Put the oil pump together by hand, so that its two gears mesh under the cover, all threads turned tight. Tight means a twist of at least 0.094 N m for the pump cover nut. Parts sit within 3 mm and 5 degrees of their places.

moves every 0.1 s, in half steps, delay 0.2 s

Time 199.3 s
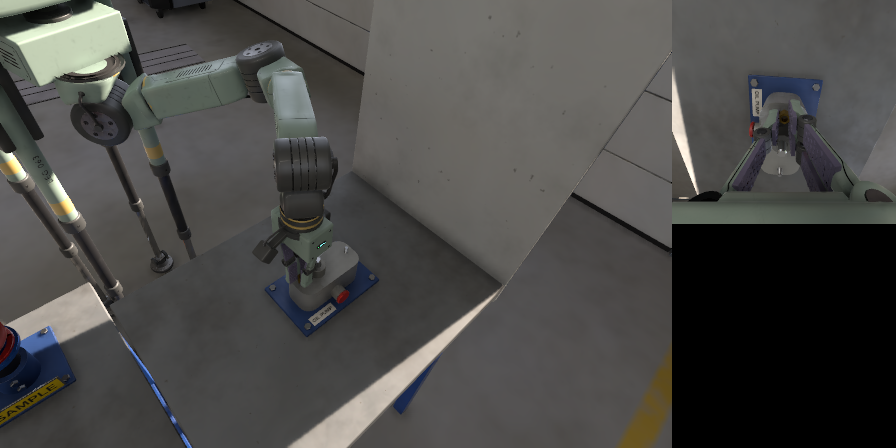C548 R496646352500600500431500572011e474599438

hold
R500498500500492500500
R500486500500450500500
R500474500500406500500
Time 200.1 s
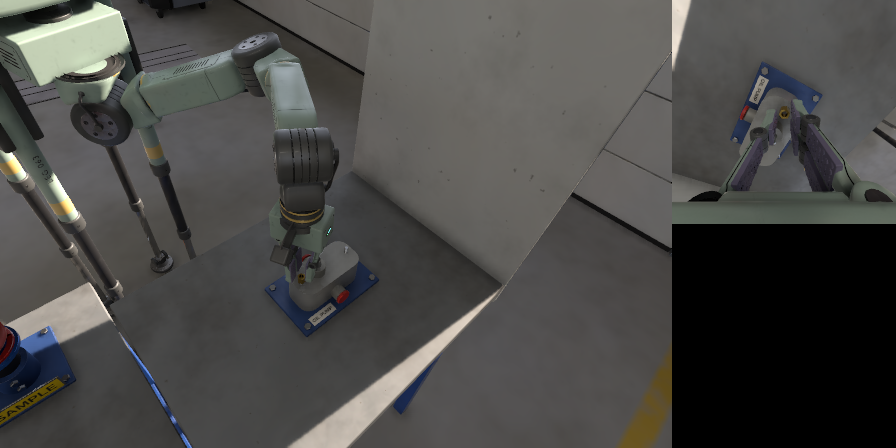C548 R496642352500600500401500513017e471592438

R498500500500382500500e500500502
R500500500500384500500e502506502
R500500500500380500500
R500500500500384500500e500502500
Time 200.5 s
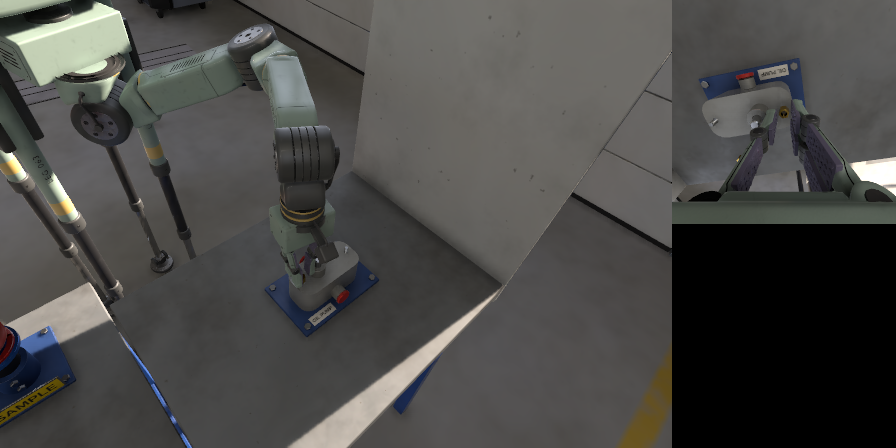C548 R496641352500600500428500430017e471592438

R500498500500384500500e504508499
R500502500500382500500
R500502500502382500500e500500500
R498502500502388500500
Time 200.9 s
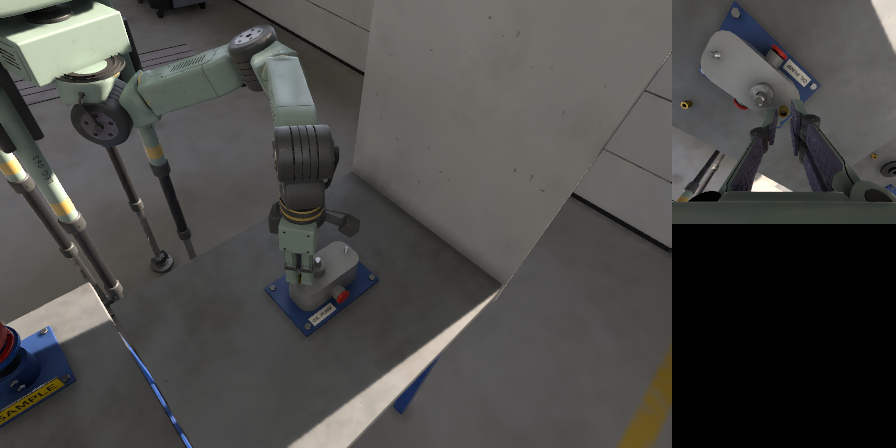C548 R496641352500600500509500400017e471591438

R500516500500432500500
R500526500500476500483
R500520500
R500506500500500500500
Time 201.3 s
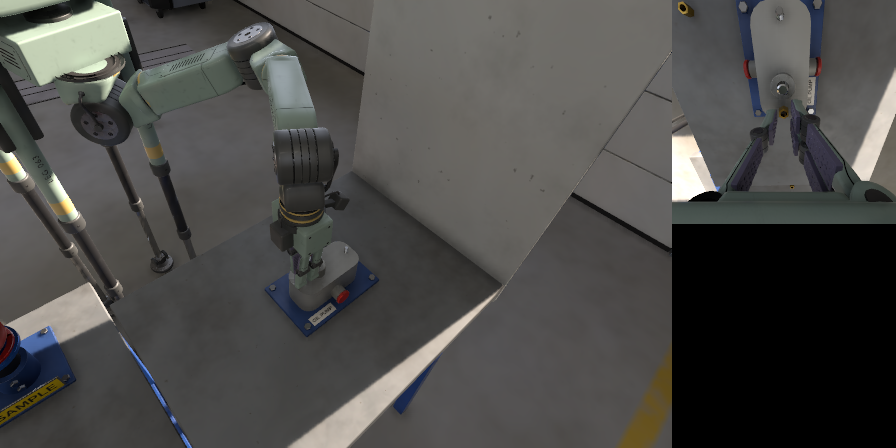C548 R496644352500600500567500426017e471592438

hold
hold
hold
hold
